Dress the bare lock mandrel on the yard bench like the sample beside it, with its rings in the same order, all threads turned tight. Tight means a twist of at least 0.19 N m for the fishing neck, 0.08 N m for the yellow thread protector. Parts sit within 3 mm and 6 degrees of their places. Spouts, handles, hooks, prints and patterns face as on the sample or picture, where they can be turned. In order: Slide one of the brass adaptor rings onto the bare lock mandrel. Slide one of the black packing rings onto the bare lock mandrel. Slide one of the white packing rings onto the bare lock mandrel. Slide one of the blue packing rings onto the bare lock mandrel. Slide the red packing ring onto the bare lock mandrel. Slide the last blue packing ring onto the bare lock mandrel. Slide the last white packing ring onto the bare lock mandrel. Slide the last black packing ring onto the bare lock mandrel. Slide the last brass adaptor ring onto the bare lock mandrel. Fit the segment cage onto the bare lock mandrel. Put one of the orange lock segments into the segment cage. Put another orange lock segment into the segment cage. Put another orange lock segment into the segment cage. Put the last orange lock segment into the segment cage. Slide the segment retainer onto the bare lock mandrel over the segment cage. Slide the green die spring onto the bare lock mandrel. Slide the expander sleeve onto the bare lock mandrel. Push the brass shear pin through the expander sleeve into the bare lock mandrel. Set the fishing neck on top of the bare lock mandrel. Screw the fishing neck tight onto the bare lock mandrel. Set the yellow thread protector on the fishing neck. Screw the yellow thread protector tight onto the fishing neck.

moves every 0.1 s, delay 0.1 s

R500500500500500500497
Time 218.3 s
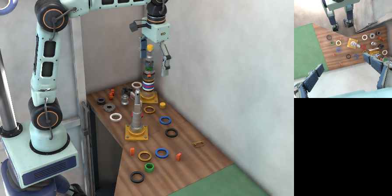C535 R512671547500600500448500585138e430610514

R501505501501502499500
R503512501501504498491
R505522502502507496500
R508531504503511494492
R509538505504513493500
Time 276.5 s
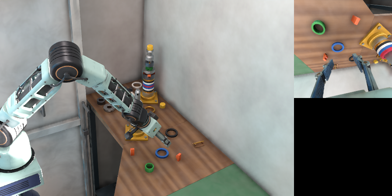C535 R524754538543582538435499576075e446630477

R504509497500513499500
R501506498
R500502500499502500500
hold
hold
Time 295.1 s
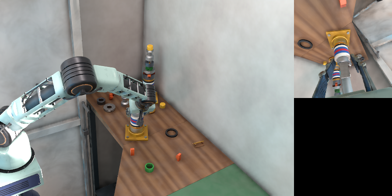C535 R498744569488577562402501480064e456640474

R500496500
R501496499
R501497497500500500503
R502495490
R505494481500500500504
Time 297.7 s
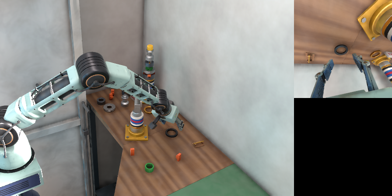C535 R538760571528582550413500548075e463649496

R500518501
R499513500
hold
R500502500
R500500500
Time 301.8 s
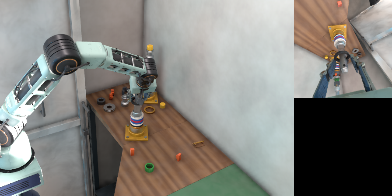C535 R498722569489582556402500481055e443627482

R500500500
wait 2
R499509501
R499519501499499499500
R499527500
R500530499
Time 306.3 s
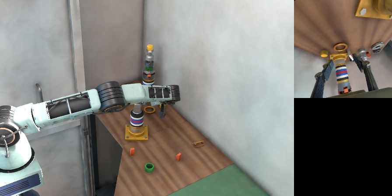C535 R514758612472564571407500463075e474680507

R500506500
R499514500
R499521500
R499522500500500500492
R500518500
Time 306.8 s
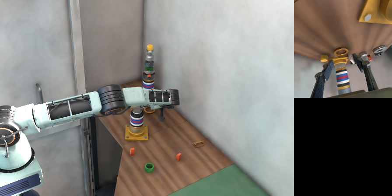C535 R514764612472564571407500463075e475683507

R500513500
hold
R500502500
hold
R500500500500500500477
hold
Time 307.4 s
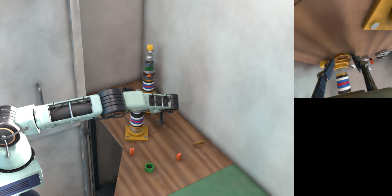C535 R514769612472564571407500463067e475687508

hold
hold
hold
hold
hold
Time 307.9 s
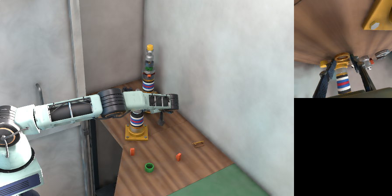C535 R514769612472564571407500463055e475687508

hold
R501491498
R502482494
R506472485
R510467477
R514466468
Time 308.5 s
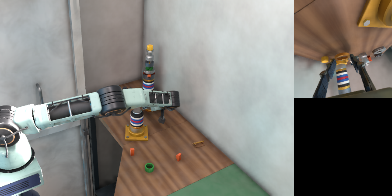C535 R515762609472564571407500464055e475682505

R515468464
R515470462
R515471462
R514470462
R512467463
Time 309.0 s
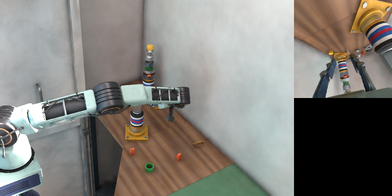C535 R523744589472564571407500464055e474671492

R508464466
R504461469
R499459473
R494456476
R486455481
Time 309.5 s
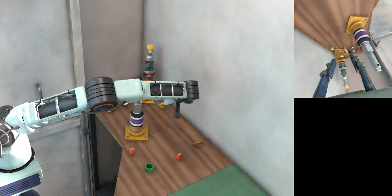C535 R525724571472564571407500464055e469659481

R478458486
R469466493
R460474500
R456487505
R457498508
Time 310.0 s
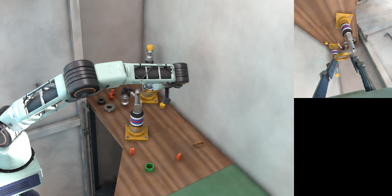C535 R511704565473564571407500464055e456640473

R472513506
R489526502
R499535500
R500536500
R500530500
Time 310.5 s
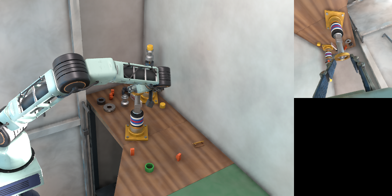C535 R499713568472564571407500463055e452636470

R500522499
R500511499
hold
hold
hold
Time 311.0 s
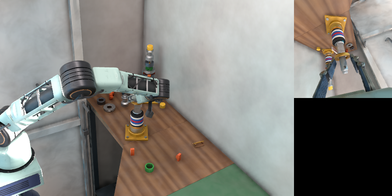C535 R499723568472564571407500463055e455640469

hold
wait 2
R501507500
R501515500500500499500
R501522500
R500526500
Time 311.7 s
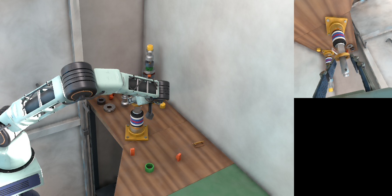C535 R499726568472564571407500463055e456642469

R500524500
R500520499
R500514499
R500510500
R500505500
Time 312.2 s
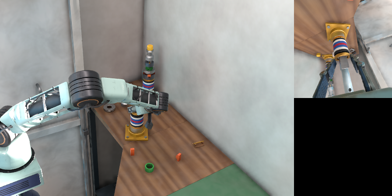C535 R499738568472564571407501463055e461648469

hold
hold
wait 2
R500501500500500499510
R500501500500500499513
hold
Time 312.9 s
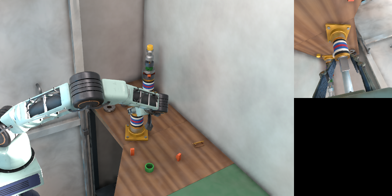C535 R499739568473564571407501464061e461648469

R500498500
R500498499
R501498497
R505496489
R508493482499500500508
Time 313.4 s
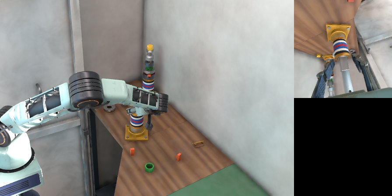C535 R499738567473565571407501463068e461648468

R508489479498501500500
R505486485497502499500
R494488509494502498500
R482492534492502497500
R476494547491503497500
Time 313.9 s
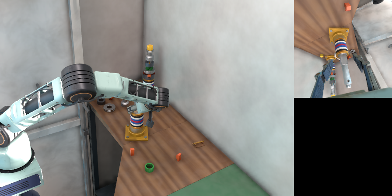C535 R500732564476570567406501466076e456642468

R477493546491503497500
R477492545491503496500
R477493546492503496497
R478495546492503497497
R481498547492503497500
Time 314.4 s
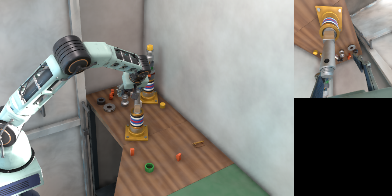C535 R487728590484581556404500471073e449632490

R483503548493503497500
R485507548493503498500
R489513547494502498500
R493517548496502498500
R497523546497502499500
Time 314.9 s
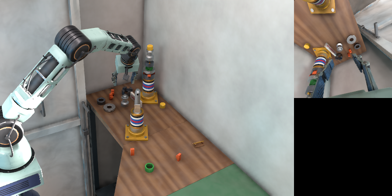C535 R480732617489589545403500476073e445635515

R500527544498501499500
R503530542499501499500
R504531541
R505531539
R506529534500501499500
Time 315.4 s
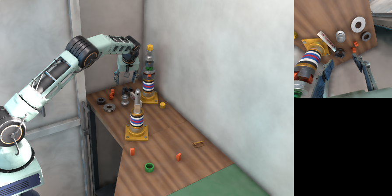C535 R482747641490591541403500477073e447654538

R505522526
R503514518
R503507508
hold
hold
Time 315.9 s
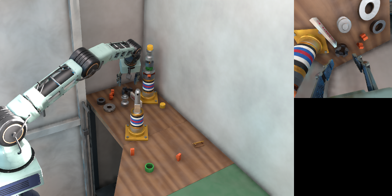C535 R483756652491591541402500478073e446672549

hold
hold
R500507500
R499514500500499501500
R498520500
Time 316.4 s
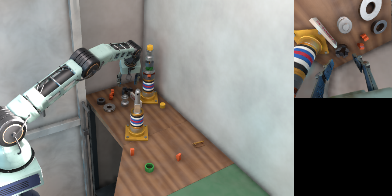C535 R484758652491591541402500478073e447672549

R499521500500500500495
R500518499
R500513500
R500507500
hold
